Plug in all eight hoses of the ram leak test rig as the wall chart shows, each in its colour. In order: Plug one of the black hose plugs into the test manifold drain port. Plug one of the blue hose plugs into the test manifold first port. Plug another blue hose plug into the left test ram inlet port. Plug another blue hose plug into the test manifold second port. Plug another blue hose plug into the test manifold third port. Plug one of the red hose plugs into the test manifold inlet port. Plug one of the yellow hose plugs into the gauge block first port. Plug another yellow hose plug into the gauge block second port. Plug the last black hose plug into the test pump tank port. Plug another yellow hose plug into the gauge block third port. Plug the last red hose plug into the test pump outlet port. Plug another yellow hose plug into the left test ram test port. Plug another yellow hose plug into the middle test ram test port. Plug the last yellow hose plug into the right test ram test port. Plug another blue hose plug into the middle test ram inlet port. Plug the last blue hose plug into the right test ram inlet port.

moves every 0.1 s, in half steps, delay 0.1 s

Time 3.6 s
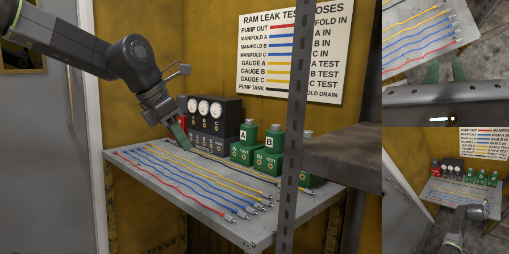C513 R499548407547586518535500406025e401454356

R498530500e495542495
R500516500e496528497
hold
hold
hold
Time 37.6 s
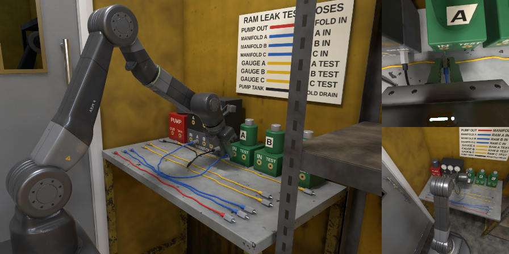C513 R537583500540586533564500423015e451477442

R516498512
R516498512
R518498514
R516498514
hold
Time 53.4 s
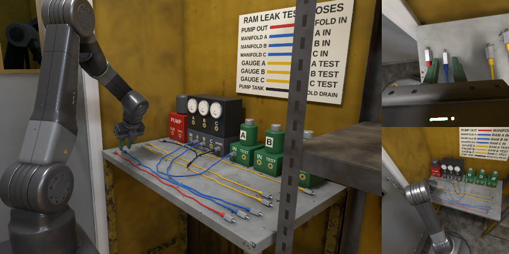C513 R431587530468585542580500561025e422471445

R496506502500500500500
hold
hold
R502500498500500500475
hold
R500498498
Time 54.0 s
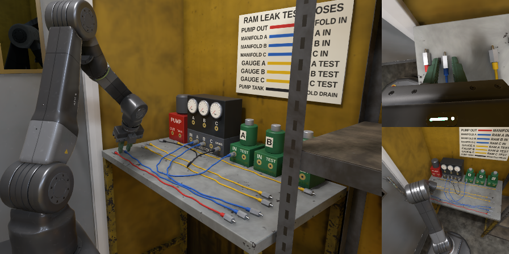C513 R430590531468585542579500561025e422472448

hold
hold
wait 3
R502492498500502500500
R506480497500504500500
R514462496500510500500
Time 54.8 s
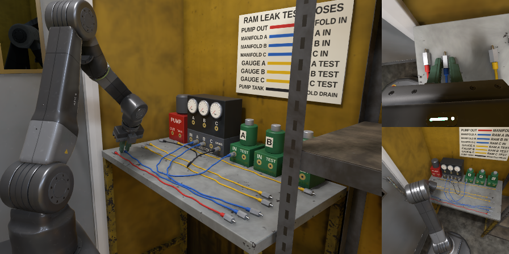C513 R430590531468585542580500560015e422472447

R523446493500518500500
R535434490500528500500
R545430488502534500500
R557436489502538500500
R567446488500540500500
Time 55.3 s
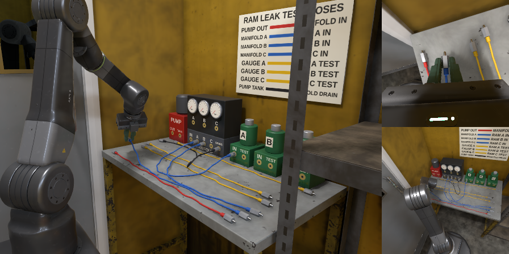C513 R439574529479585549592500540015e419466433

R577458487500540500500
R585468484500540498500
R591476483500540498500
R591482483500540500500
R591492483500540500500
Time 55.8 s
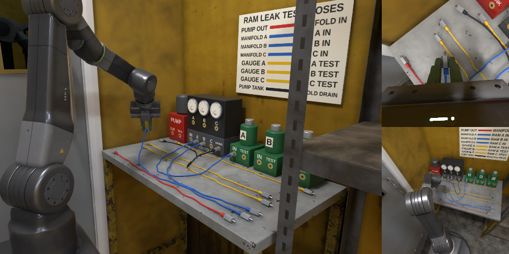C513 R461564525498585553600500504015e421465427

R591502483500540498500
R591514485500540498500
R589524485500540498500
R589528483500540500500
R589528483500540500500
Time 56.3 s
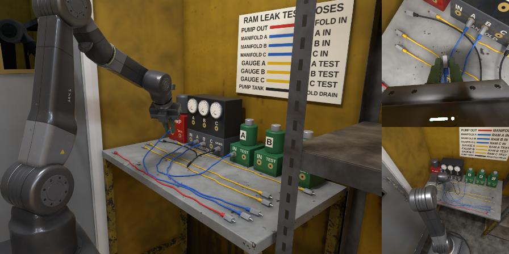C513 R485567521517585550595500468015e427467432

R589528485500540498500
R583530488500540498500
R572534495500538498500
R559538505500538500500
R544538515500534500500
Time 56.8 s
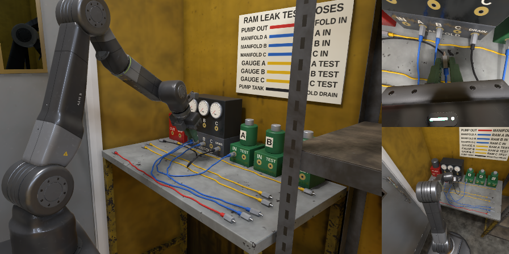C513 R507576518534585540577500436015e436472442

R532534518500526498500
R520524516502516498500
R511514509502510500500
R504504501500504500500
hold
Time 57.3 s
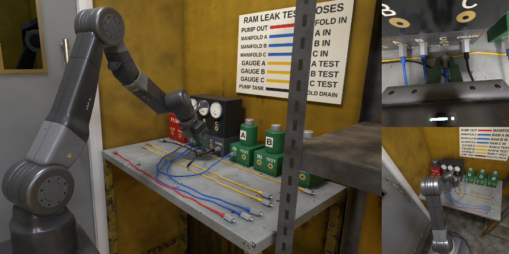C513 R514583522541585534564500423015e440476450

hold
R504500503
R509500511498500502500
R514500512
R516500512
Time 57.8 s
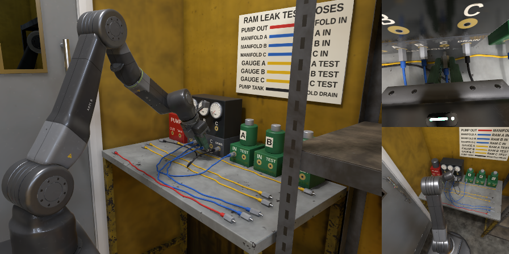C513 R516583524540586533564500423015e441478451

R516498512
R516498512
R516498512
R516498514
R516498512
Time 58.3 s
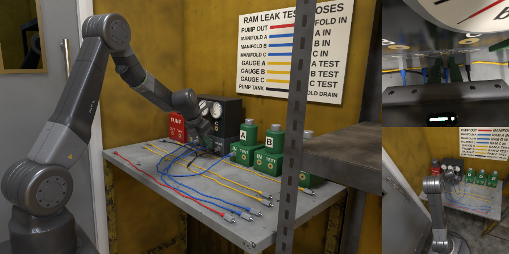C513 R519583526539586532564500423015e443480454

hold
hold
R502498502
R496498497
R495498495
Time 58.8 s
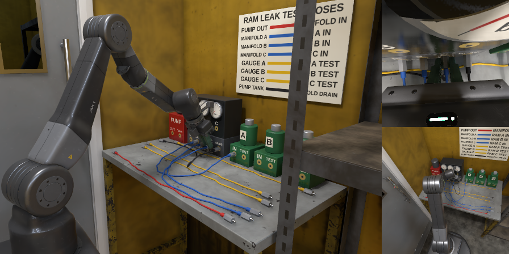C513 R519583526539586532564500423015e443480454

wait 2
R498496498500500500514
R500496500500500500510
hold
R500496500500500500500
R500498498
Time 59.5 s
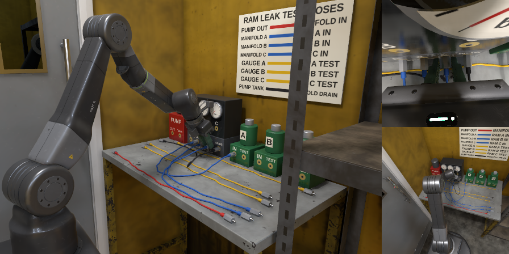C513 R519583526540586533564500423029e443479453

hold
hold
hold
R495492495
R491482491500502500500
R485470480500510500500
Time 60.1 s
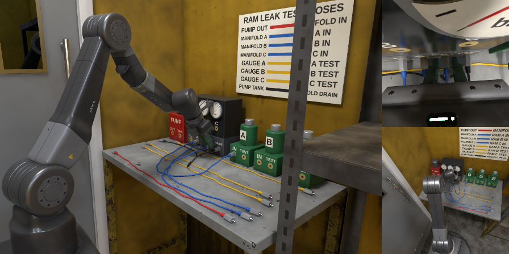C513 R519582526540586533564500423025e443479453

R481464464500518500500
R483466442500526500500
R488474419500534500500
R498486400500538500500
R504498389500540500500
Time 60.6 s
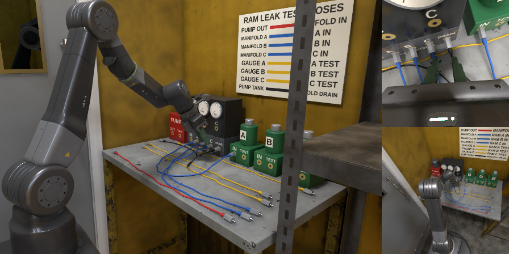C513 R515575511546586523545500411025e437473444

R510504384500540500500
R510502384500540498500
R508502382500540498500
R508504384500540500500
R508504384500540500500
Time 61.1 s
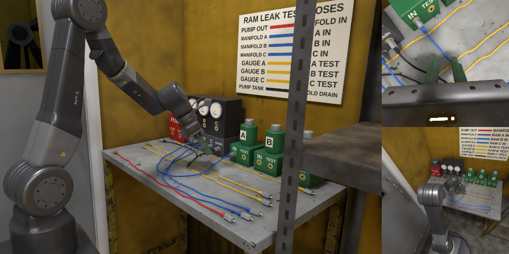C513 R517575480552585505510500400025e433468432

R508502384500540500500
R508502382498540500500
R510502384498540498500
R508504384498540498500
R508502384500540498500
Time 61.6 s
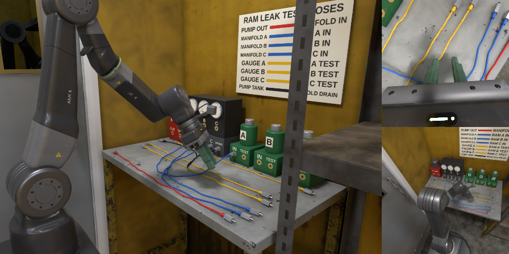C513 R519576449550585486473500404025e432466423

R508502384500540500500
R508504388498540500500
R509508396498540500500
R508514404498540500500
R506516419498538498500
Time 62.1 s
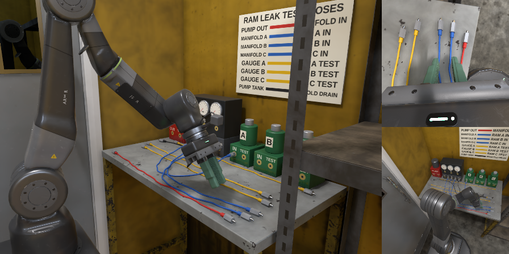C513 R521578420542585469440500420025e433465417

R504516433498534498500
R502514453500524500500
R503510471500514500500
hold
hold
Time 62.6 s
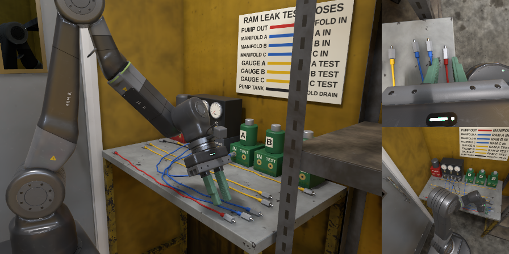C513 R522582406534585459423500436025e440467416

R500498500
R500498498500502500500
hold
R498500500
hold
R502508498
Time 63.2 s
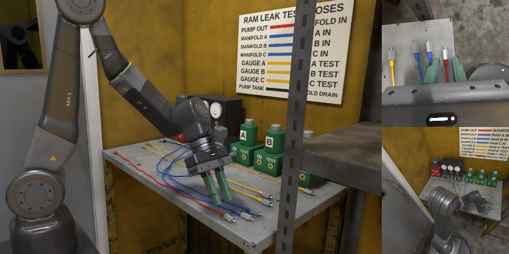C513 R522582406533585459423500437025e440467416

R505516491
R510528487500498500500
R514534484
R512530486
R507518489
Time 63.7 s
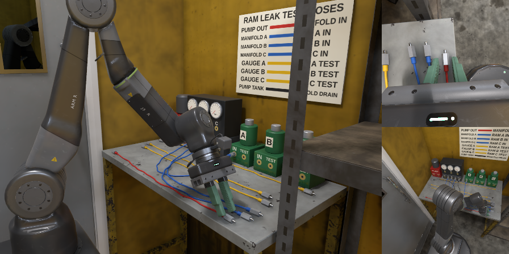C513 R524588403534585459423500436025e446469417

R501508496
hold
hold
R498498500500500500475
hold
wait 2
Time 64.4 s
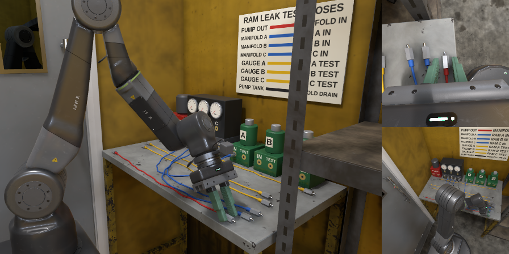C513 R525590402534585459423500436025e449470417

hold
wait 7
R498492502
R499486504500496500500
R501476510500490500500
R506468515500482500500
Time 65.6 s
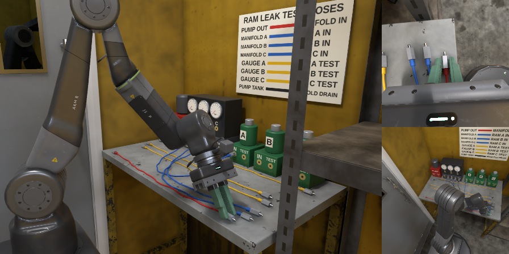C513 R525589403534585460424500435015e447469417

R509464525500474498500
R510466531500466498500
R510466535500462500500
R510466535500462500500
R513466537500462500500
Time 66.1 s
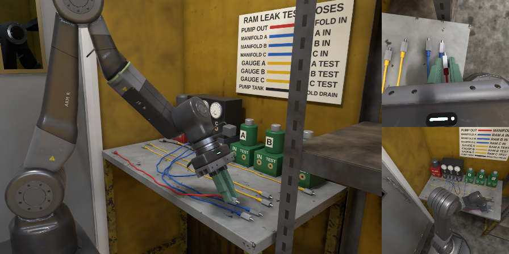C513 R528579410545585471446500416015e437466414

R513468537502462500500
R509470539502462500500
R507470543500462500500
R506474548500462500500
R504478550500462500500
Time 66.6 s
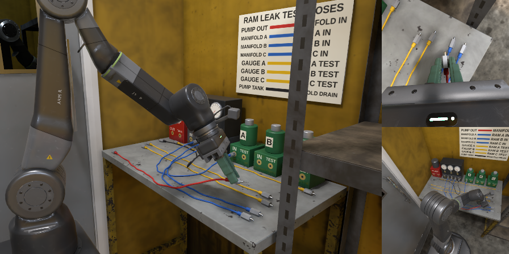C513 R531571421552585489478500402015e431464412

R503478554500460500500
R501478556500460500500
R501480556500462500500
R501480556500462500500
R503480556500462500500
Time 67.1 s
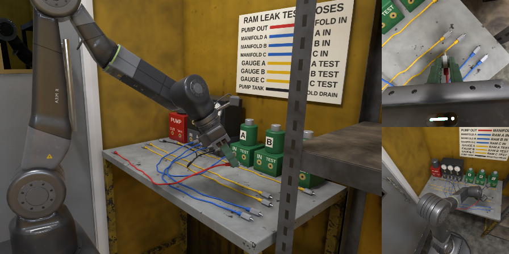C513 R532566434553585506511500401015e428464412

R501480556500460502500
R497482561500460502500
R492482565500462500500
R481486573500462500500
R470492582500462500500
